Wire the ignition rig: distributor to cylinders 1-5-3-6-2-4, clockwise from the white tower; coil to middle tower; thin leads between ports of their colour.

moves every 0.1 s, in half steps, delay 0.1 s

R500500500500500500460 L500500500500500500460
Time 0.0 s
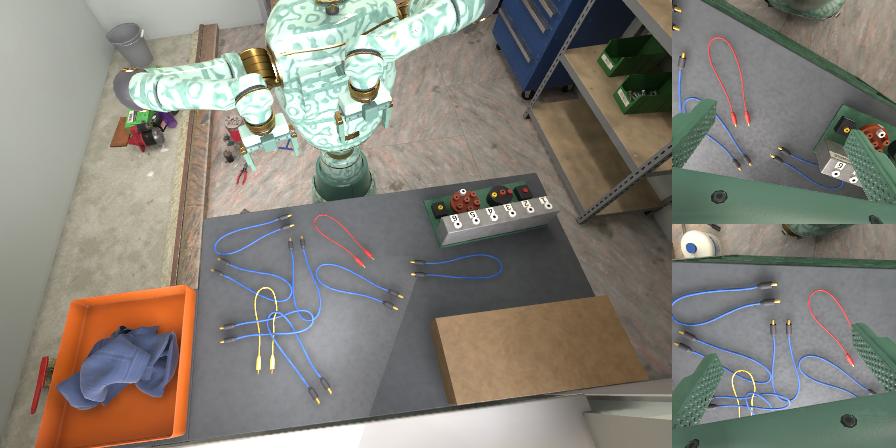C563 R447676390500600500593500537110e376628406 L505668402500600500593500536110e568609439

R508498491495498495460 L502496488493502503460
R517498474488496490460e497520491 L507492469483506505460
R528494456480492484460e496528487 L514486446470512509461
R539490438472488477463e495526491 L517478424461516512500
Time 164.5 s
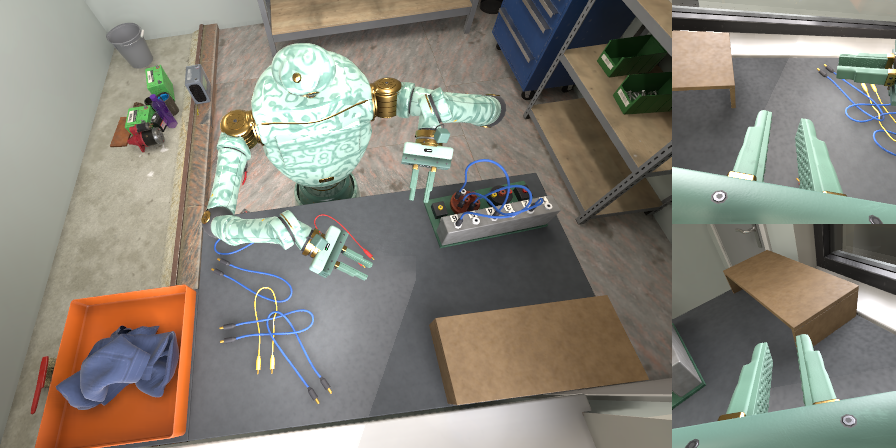C563 R506691316587534463461499408023e400708360 L535675353480551416403500523022e597687433

B503495503
B502496502
hold
hold
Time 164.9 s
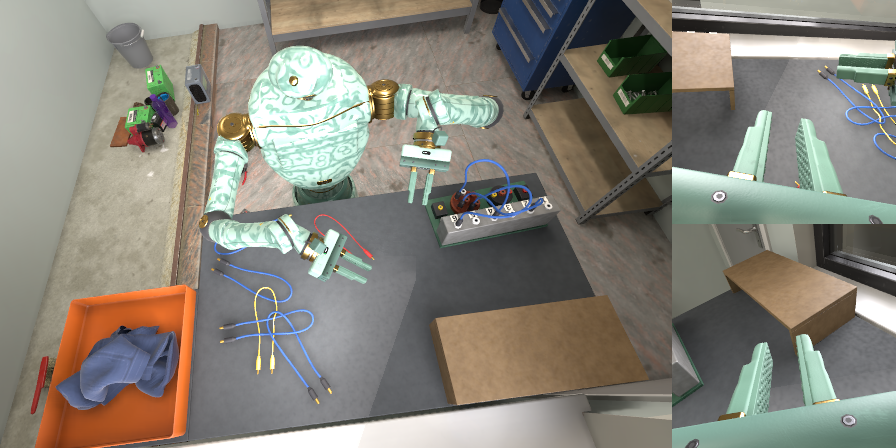C563 R506691314587534464462499407023e399708358 L535675352481551416402500522022e595687432

hold
R485498493502504502506 L483500491502500500508
R465500482501510504500 L460500475504502499500
R444502470503514507500 L438500459507502497500
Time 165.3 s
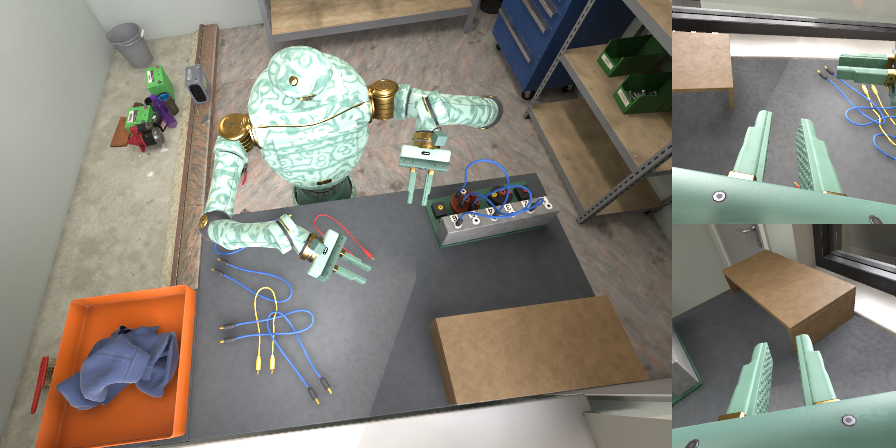C563 R505691314586535464461499408029e398708358 L533675351481552417402500522030e594686430

R434502462505516509500 L426502449507502497500
R424504456506518511500 L417508443509502497500
R420508456508520514500 L411512440509502497500
R418512455508520514500 L409516440511504498500
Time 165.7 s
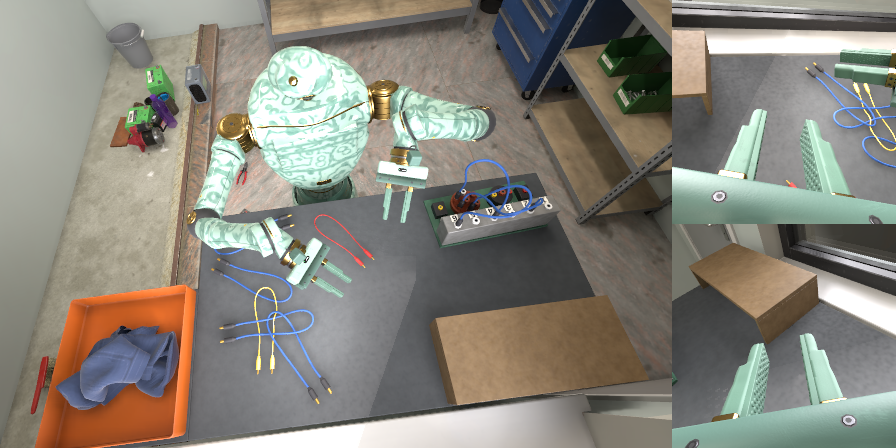C563 R491692305579541455451499413029e390705359 L518676340481557420403500524030e583681415

R418514455508518512500 L409520440511504498500
R420520456510516512500 L411526440511502498500
R422526456510516514500 L413532440509502497500
R424532458510514512500 L415542441509502497500
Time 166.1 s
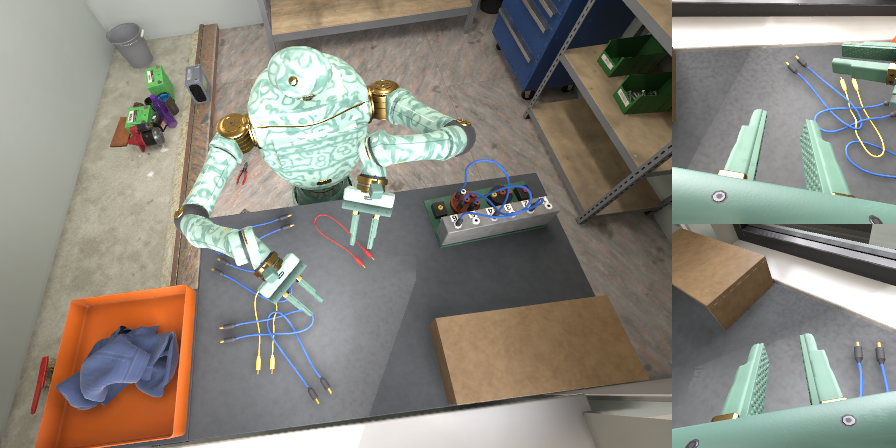C563 R473695295568551448439500421029e382701360 L498681326480565426403500526030e565677400

R426536461510514512500 L418550443511502498500
R430544461510512512500 L422558448511502498500
R435550464510510512500 L427566451509502497500
R442558470510508512500 L435578456509500497500
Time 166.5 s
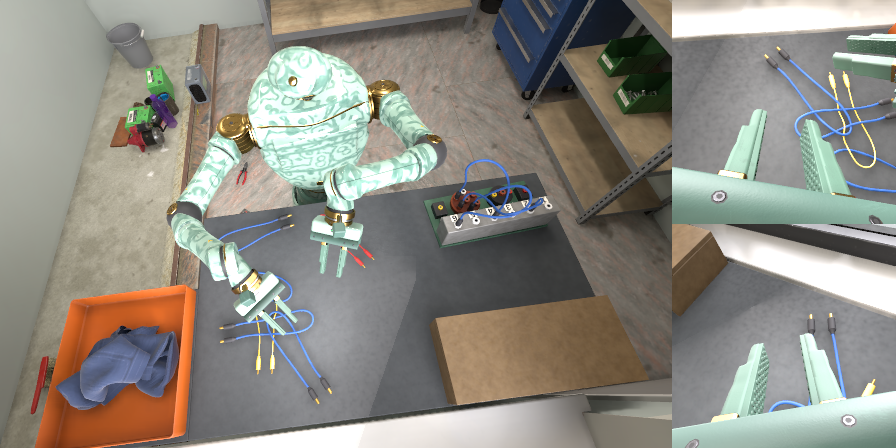C563 R457704286557561446431500427029e378700362 L480692314481571432404500527030e546679390

R448566473510506512500 L442586460511500498500
R455572478508504510500 L451594467509502497500
R463576481509504508500 L458602472506502499500
R472580487509502508500 L469606480506500499500
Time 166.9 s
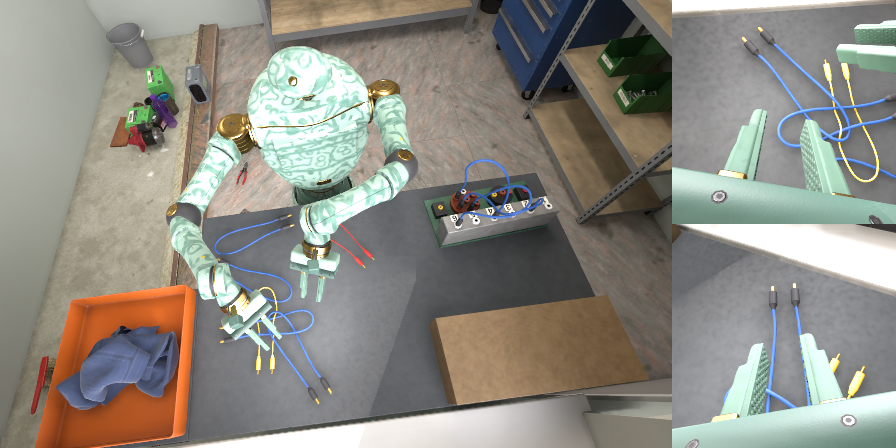C563 R445718279550569448428500430029e376703363 L466711305482577438404500528030e529687386

R481578491505500507500 L480606486506500499500
R489570496503500505500 L487596492
R494558499 L492578497
R498540502 L496556499500500500500
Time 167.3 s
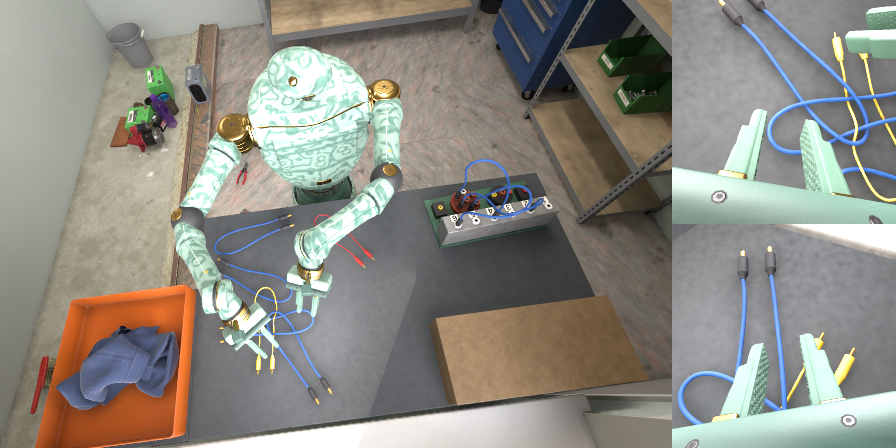C563 R440736276546574451428500431029e376709363 L461733301483579442404500528030e521699385

R498526502 L500536502
R498512502 L502518502
hold
hold
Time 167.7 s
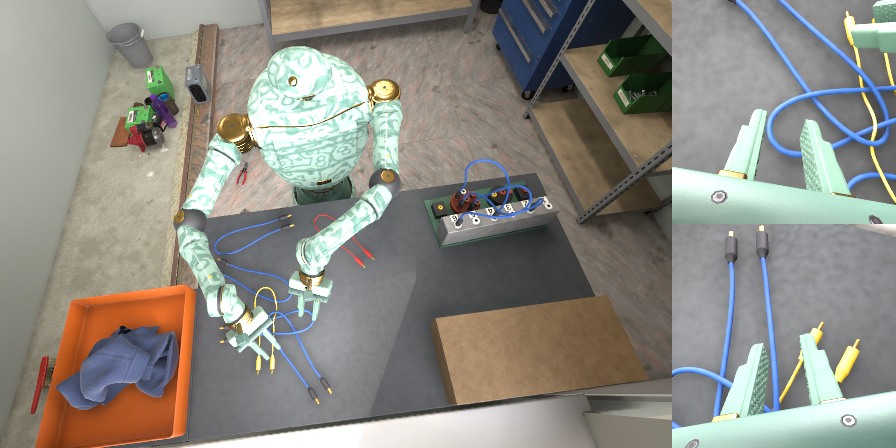C563 R440742276546574452428500431029e376713364 L461743300483579442404500528030e520704385

hold
R506500499 L500500500
R515504496 L501502496
R521508494 L503506494
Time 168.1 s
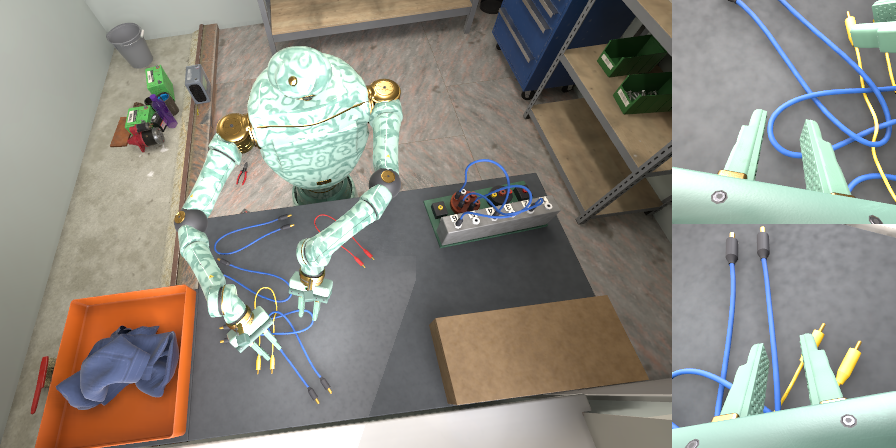C563 R441743276546574452428500431029e377713364 L461743300483579442404500528030e520704385

R524510492 L505510493
R526514492 L505516493
R526518492 L503520492
R519520495 L503520494
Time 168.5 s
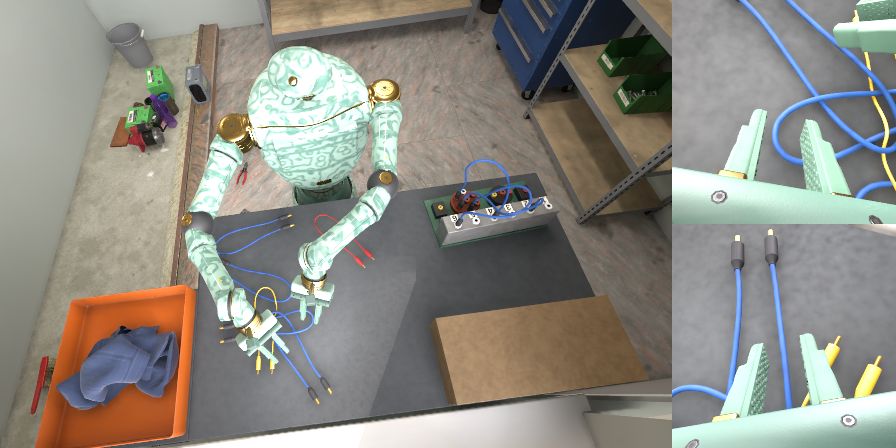C563 R446746274546574452428500431029e382713362 L462746298483579442404500528030e519705385

R513520498 L503518496
R506516499 L500514500
R504510501 L500510500
L500504500
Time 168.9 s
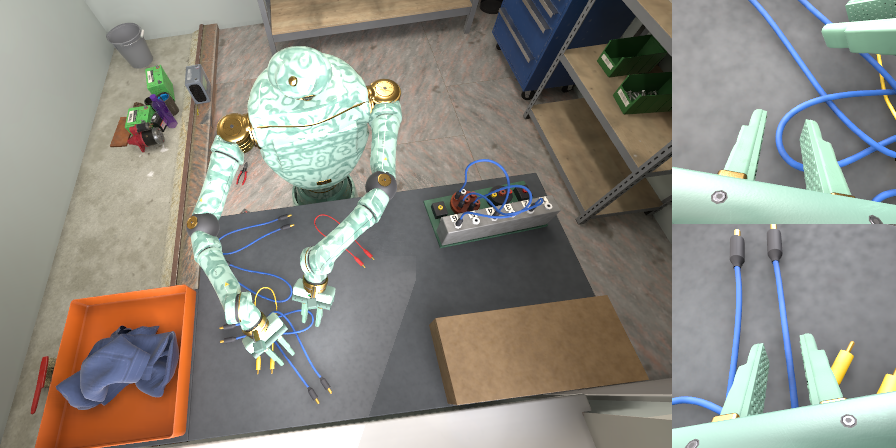C563 R449750273546574452428500431029e385715361 L462750297483579442404500528030e518707385

L500500502
hold
hold
R500500502
R500502502 L500502500
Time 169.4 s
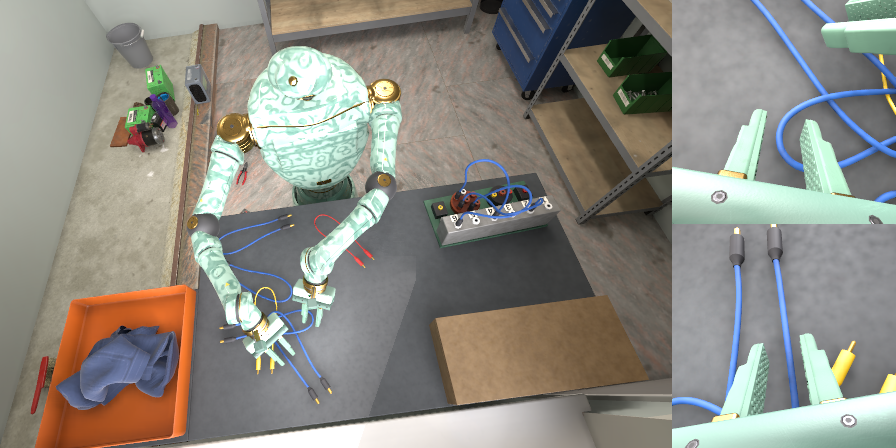C563 R449750273546574452428500431029e385716362 L462750297483579442404500528030e518708385

R500506502 L500506500
R500508502 L500508502
R500510502 L500510502
R500508500 L500510502
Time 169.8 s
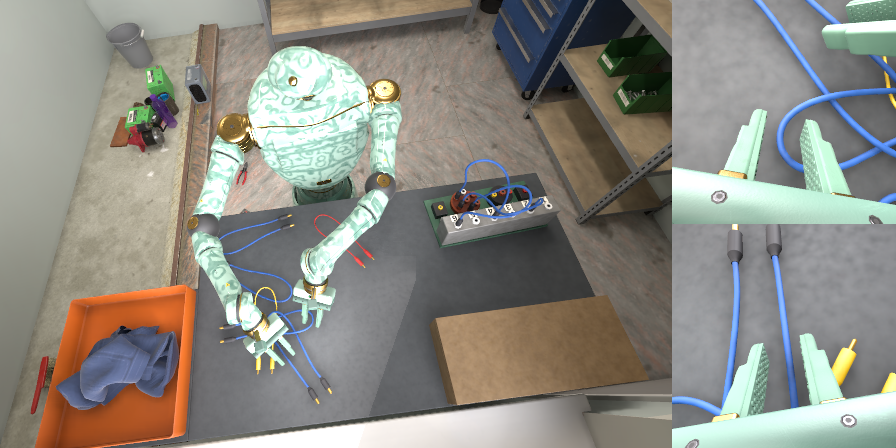C563 R449752273546574452428500431029e385716362 L462752297483579442404500528030e518709385

R500508500 L500508502
R500508502 L502508502
R500498502 L500498502
hold
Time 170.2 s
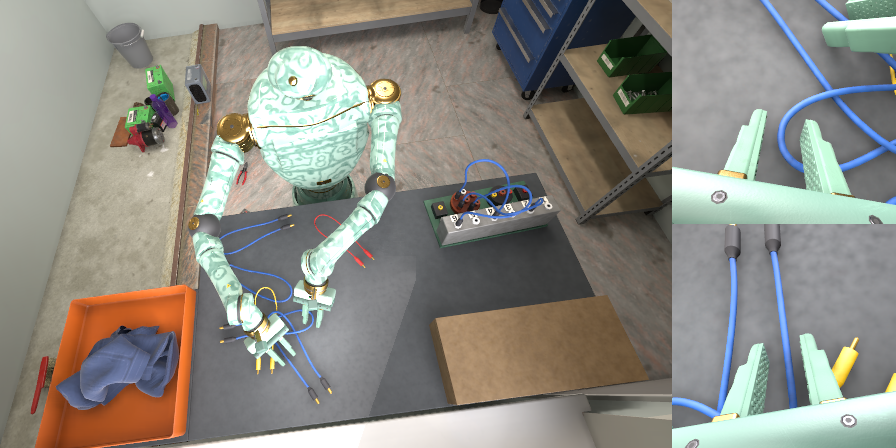C563 R449753273546574451428500431029e385717362 L462754297483579442404500528030e518710386

L500496500
hold
hold
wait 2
L500502502500500498500
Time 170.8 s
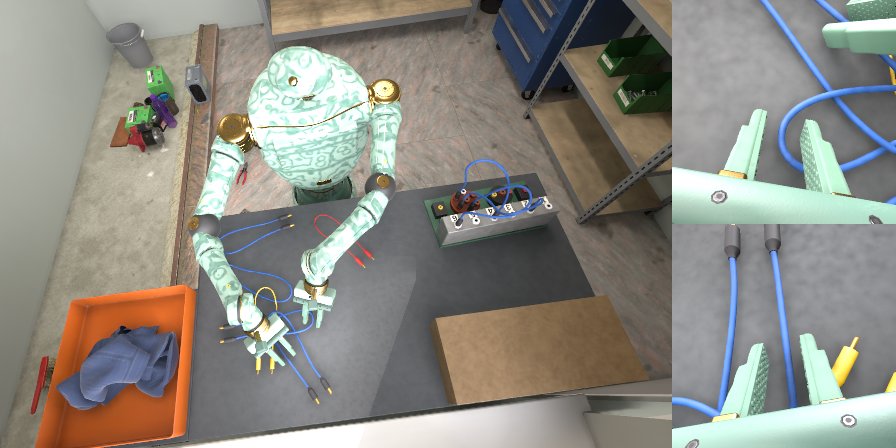C563 R449753273546574452428500431029e385717362 L462753297483579442404500528030e517710386

L500506502
L500510500
L500498502
hold
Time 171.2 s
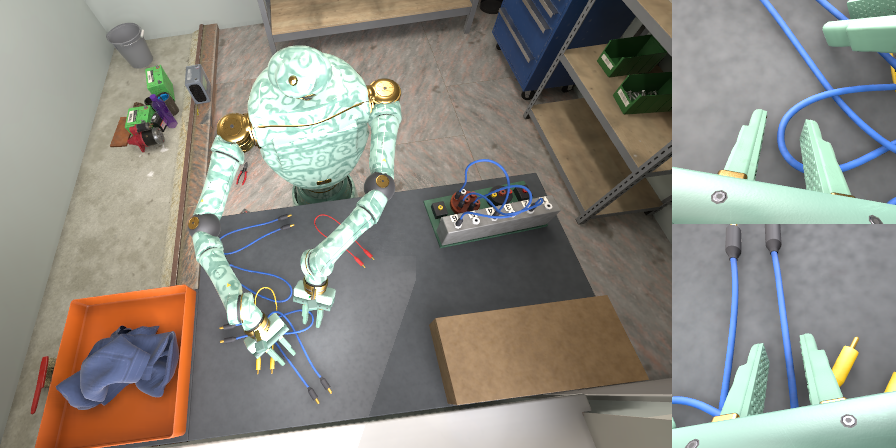C563 R449753273546574451428500431029e385717362 L462754297483579441404500528030e517710386

hold
L502498500
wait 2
R500498502500500500472 L500498502500500500470
hold
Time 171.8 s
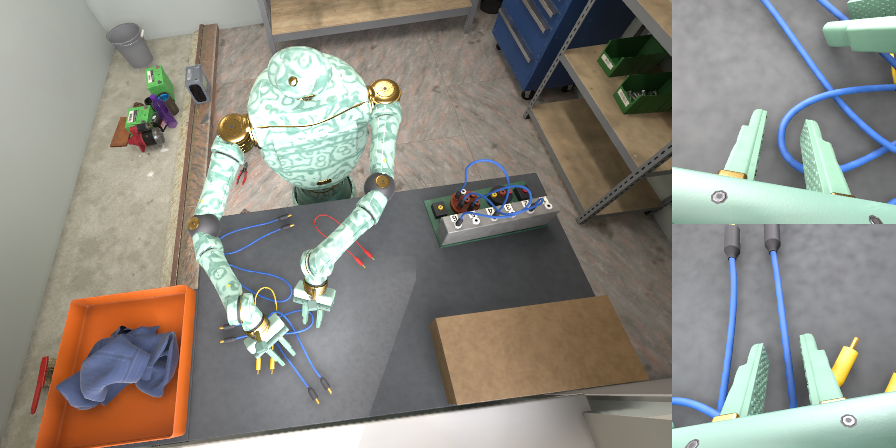C563 R449753273546574451428500431029e385717362 L462754297483580442404500528030e517709386

hold
L502500500
hold
L511496506
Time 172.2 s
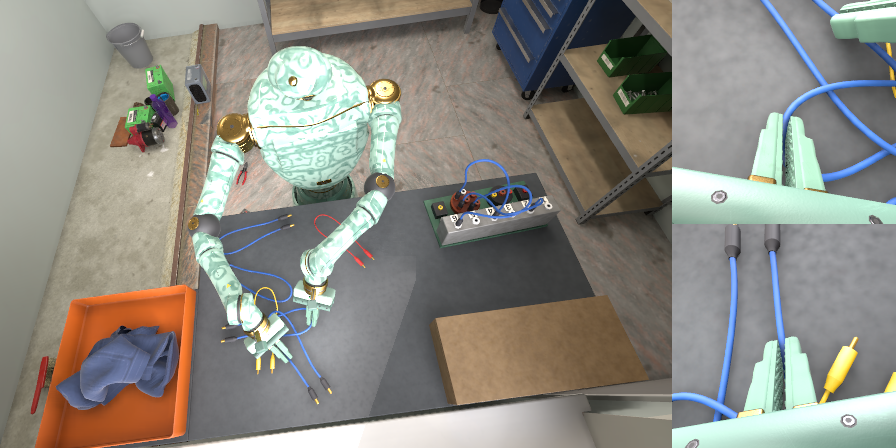C563 R449753273546574452428500431005e385717362 L462754297483580442404500528005e517709386

L523492510
L534490516
L541490521
L547490522
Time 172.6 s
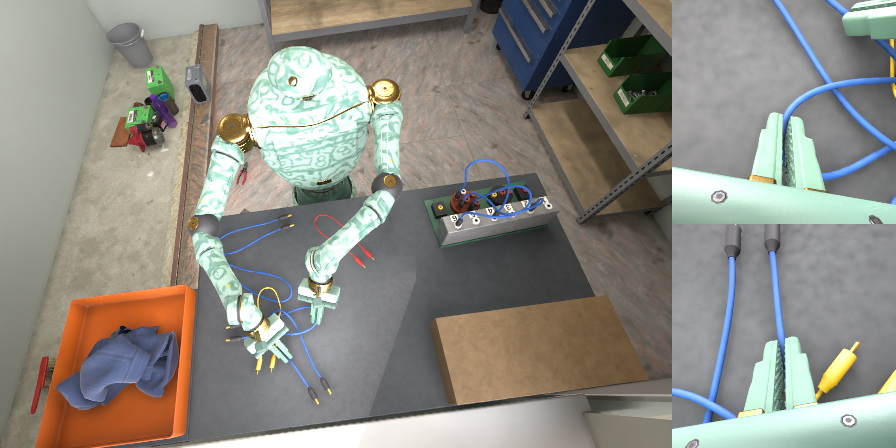C563 R449753273546574452428500431005e385717362 L466753299484579442404501528005e524709385

L553490523
L554490526
L554492526
L552492525
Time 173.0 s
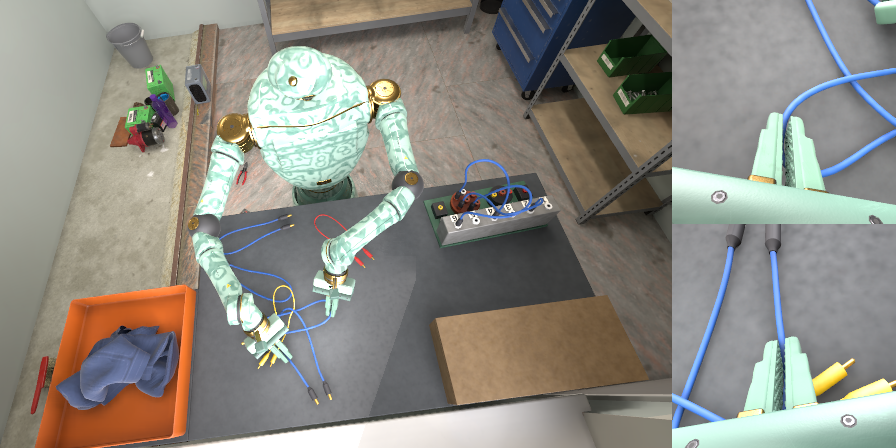C563 R449753273546574452428500431005e385717362 L478751304484579441404501528005e539709387

L553494523
L555494524
L554496526
L554496526
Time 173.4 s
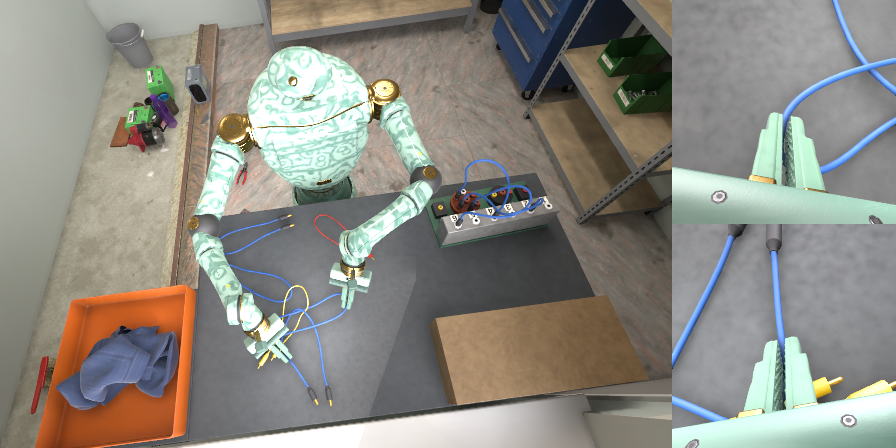C563 R449753273546574452428500431005e385717362 L490749309484579442404501528005e552709390

L553496523
L547498520
L539498519
L528498513
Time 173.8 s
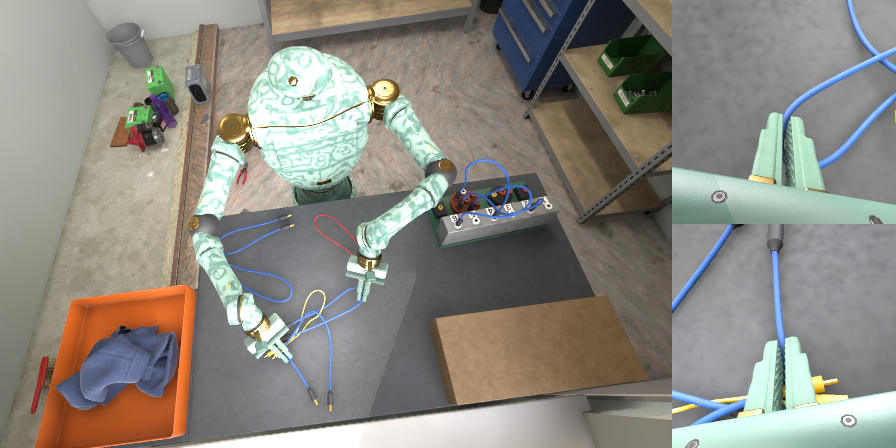C563 R449753273546574452427500431005e385717362 L502749315483579442404500528005e565709397

L519498509
L509500506
hold
hold
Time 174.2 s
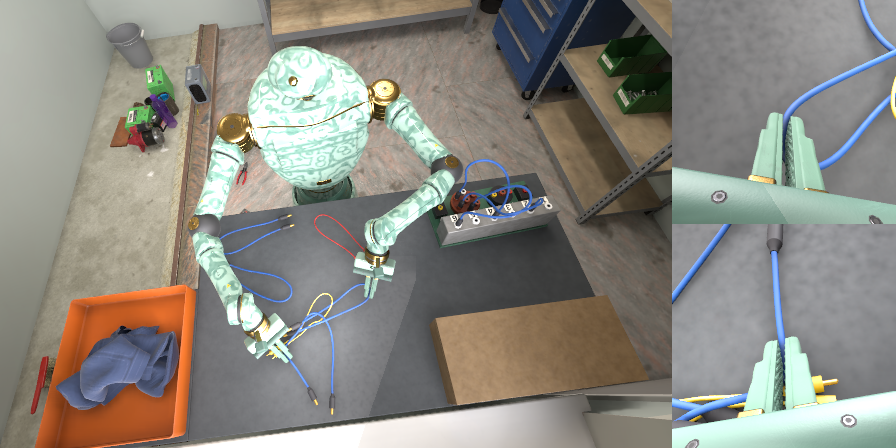C563 R449753273546574452427500431005e385717362 L505749316483579442404500528005e567709398

hold
L504498503
L507498505
L509498506500500502500
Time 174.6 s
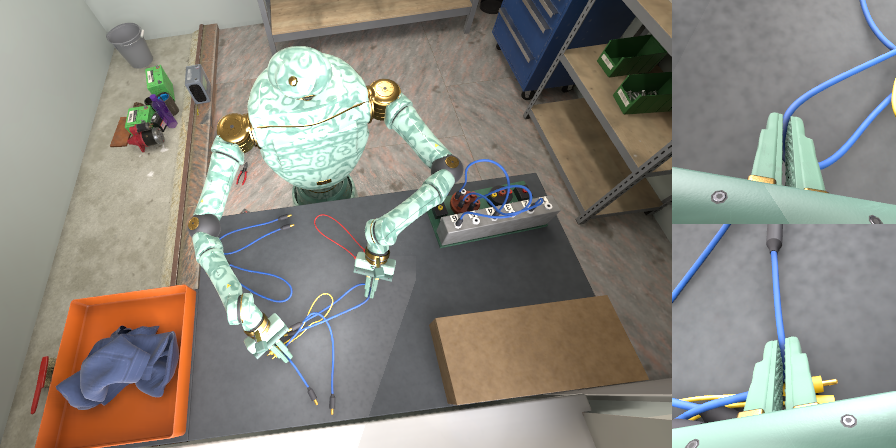C563 R449753273546574452427500431005e385717362 L506749316483580442404501528005e567709398

L509498506
L511498506
L509498508
L509500508
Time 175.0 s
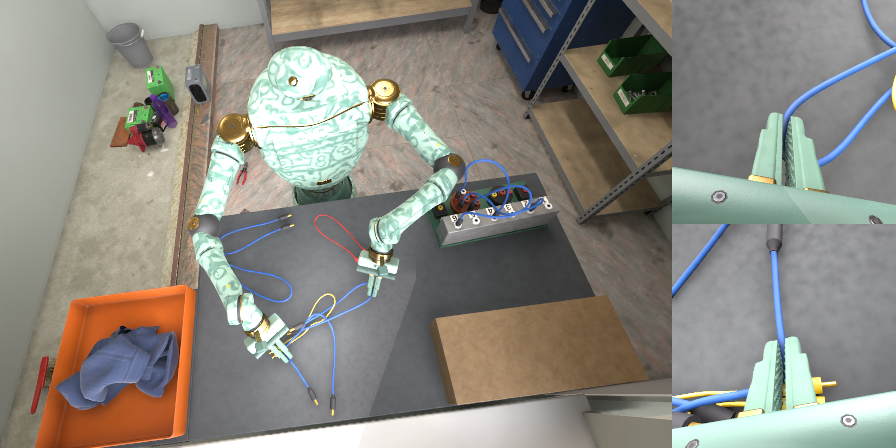C563 R449753273546574452427500431005e385717362 L508749317483579442404500528005e570709400

L511500506
L511498506
L511498506
L511498506
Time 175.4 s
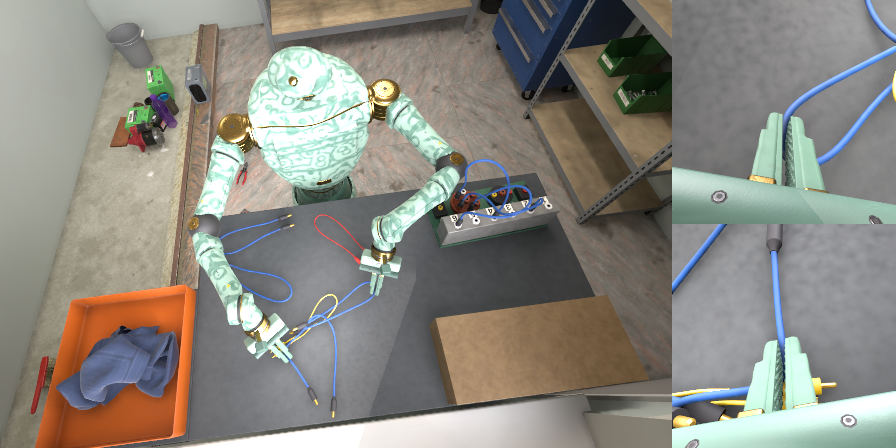C563 R449753273546574452427500431005e385717362 L510749318482579442404499528005e571709401

L511498508
L511498508
L511500506
L511500506
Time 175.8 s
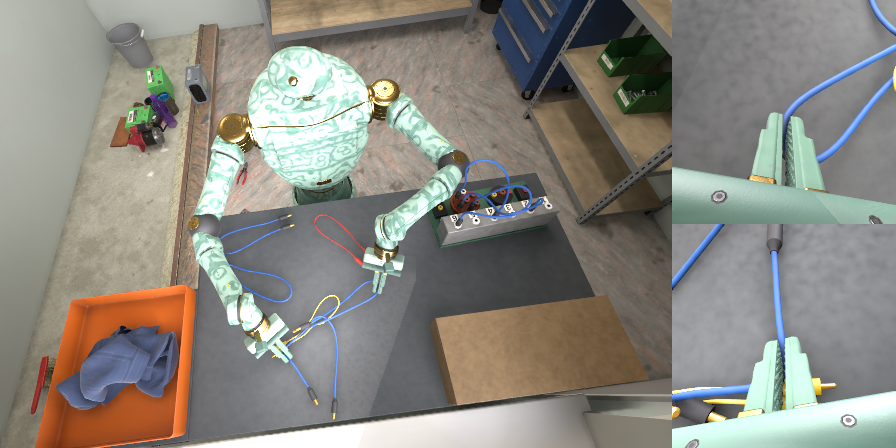C563 R449753273546574452427500431005e385717362 L512749319482579442404499528005e573709403

L511498506
L511498506
L511498508
L511498508
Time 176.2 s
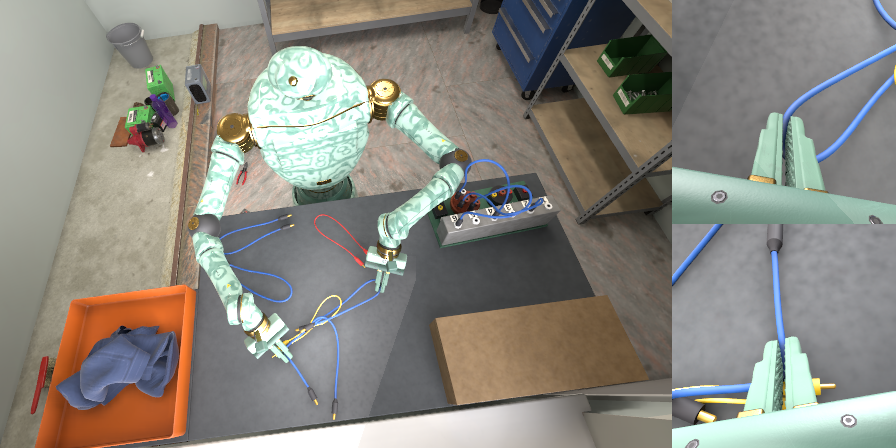C563 R449753273546574452427500431005e385717362 L514749320482579442404499528005e575709404

L511498506
L509498506
L509498508
L509498508
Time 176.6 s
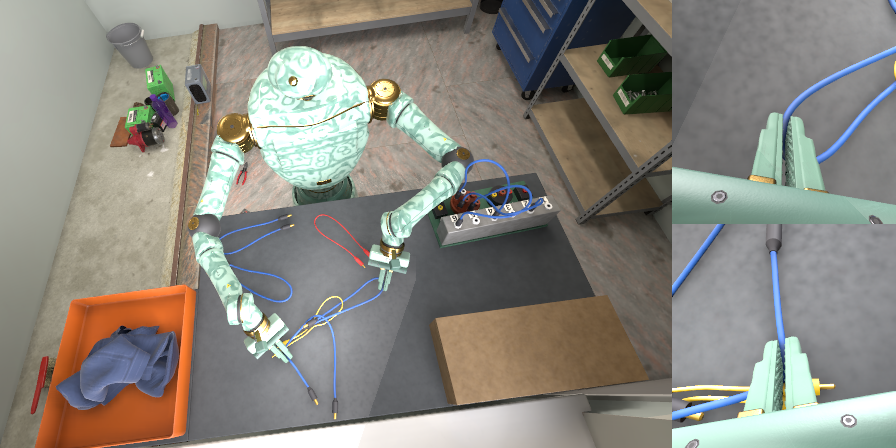C563 R449753273546574452427500431005e385717362 L516749322483579442404500528005e576709405

L509498506
L511498506
L511498506
L511498508
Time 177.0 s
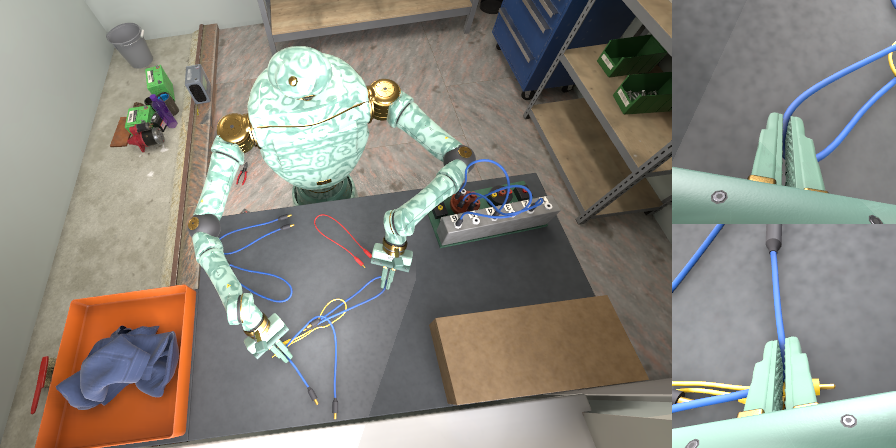C563 R449753273546574452427500431005e385717362 L518749323483579442404500528005e578709407

L509500508
L509500506
L511498506
L509498506
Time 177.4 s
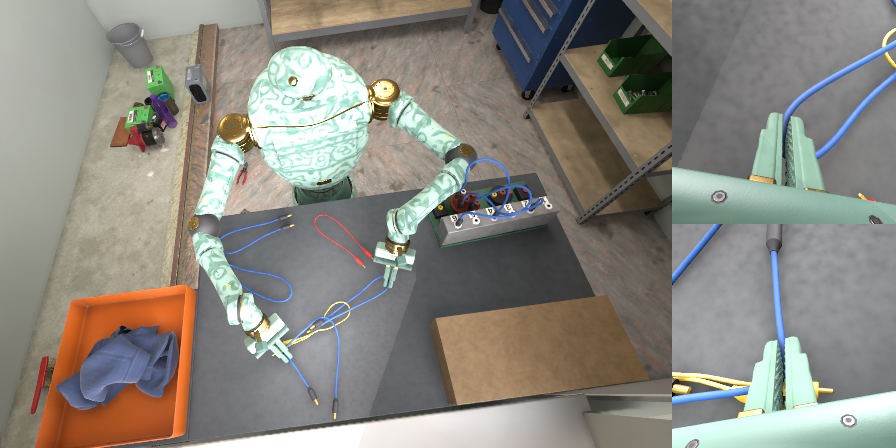C563 R449753273546574452427500431005e385717362 L520749324483579442404500528005e580709409

hold
hold
hold
hold
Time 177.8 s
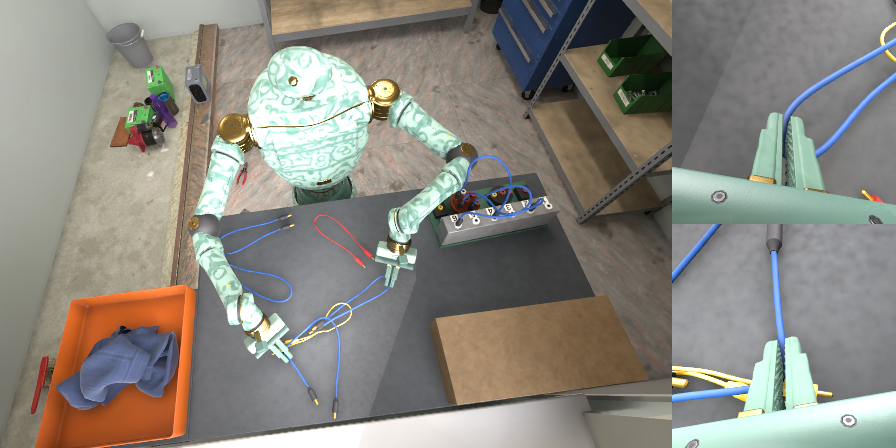C563 R449753273546574452427500431005e385717362 L521749324483579442404500528005e580709409

hold
hold
R496498499
R494494499
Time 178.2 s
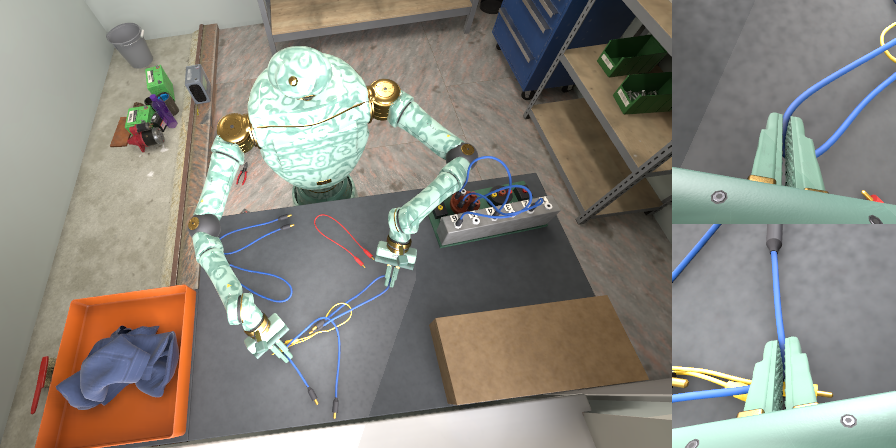C563 R449753273546574452428500431005e385717362 L521749324483579442404500528005e580709409

R490492498
R488492500
R488492500
R488492498
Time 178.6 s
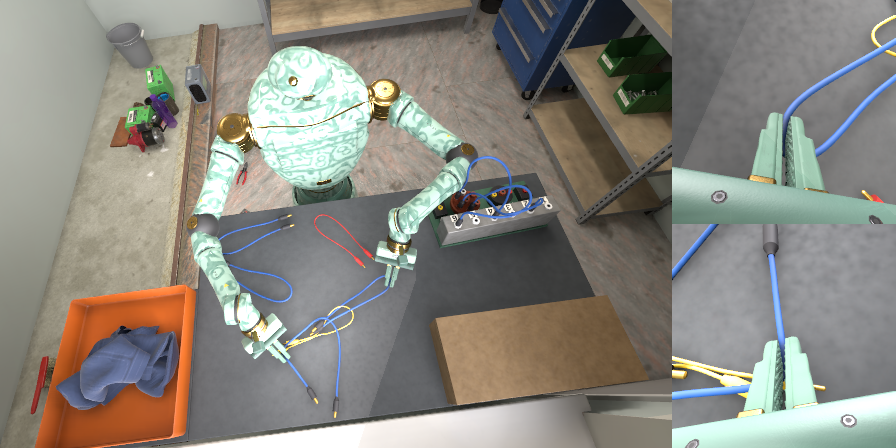C563 R447752273546574452427500431005e384717362 L521749324483579442404500528005e580709409

R488492498
R488494500
R490494500
R490494500
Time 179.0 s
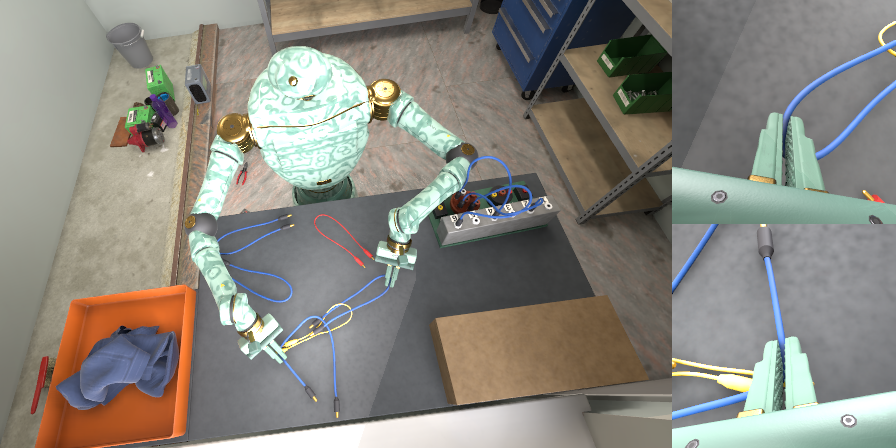C563 R445751272546574452428500431005e383716362 L521749324483579442404500528005e580709409

R490494500 L500498502
R490494500
R490494500
R488494500
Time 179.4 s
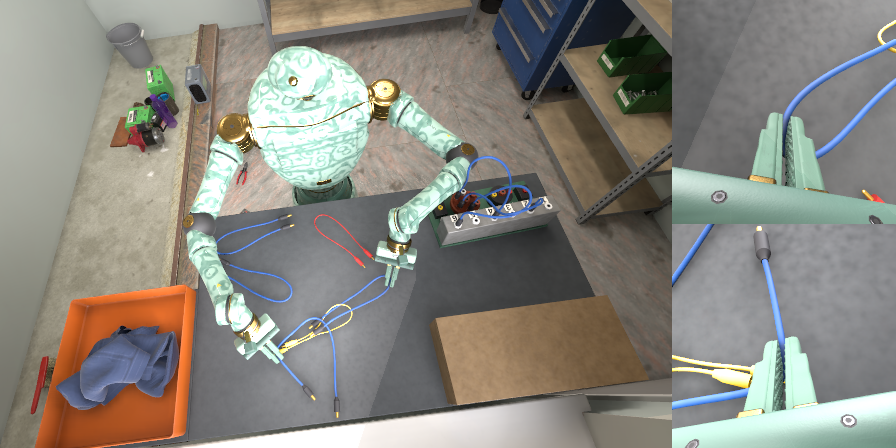C563 R443750272546574452428500431005e382715362 L521749324483579442404500528005e580709409

R488496500
R490496498
R490496498
R488494500
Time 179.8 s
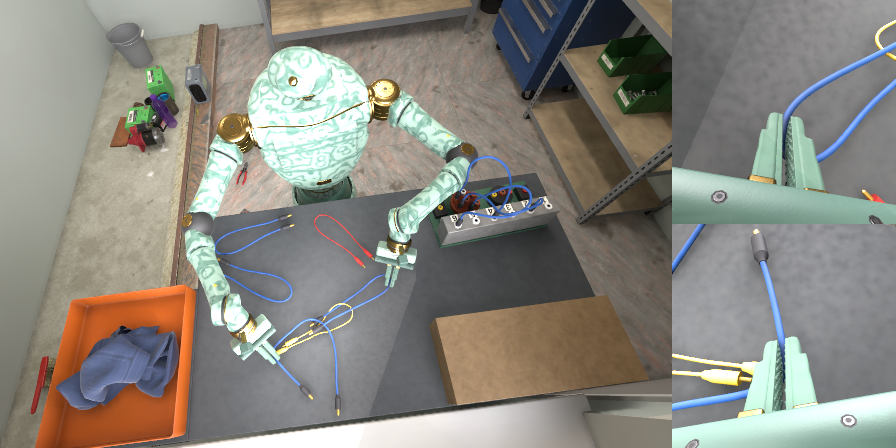C563 R440749272546574452428500431005e381715363 L521749324483579442404500528005e580709409

R488496500
R490496500
R490496500
R490496500
